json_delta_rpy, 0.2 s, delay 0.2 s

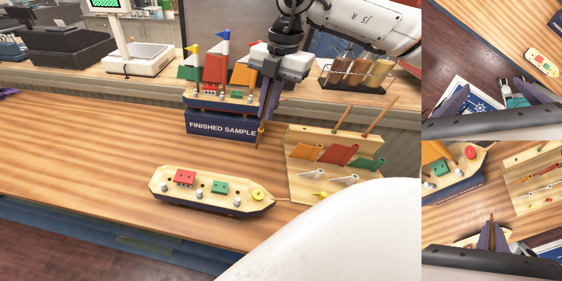R 397 -386 263, 1 -1 -100, -96 -27 0, 11. L 433 270 517, 0 0 -100, 0 -100 0, 128. Base. Head -32 44. Camera 139 -44 545, 61 -38 -69, -53 -85 0

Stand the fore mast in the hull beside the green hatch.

{"right": {"position": {"x": -24.1, "y": 40.0, "z": -8.7}, "grip": 0.00}}
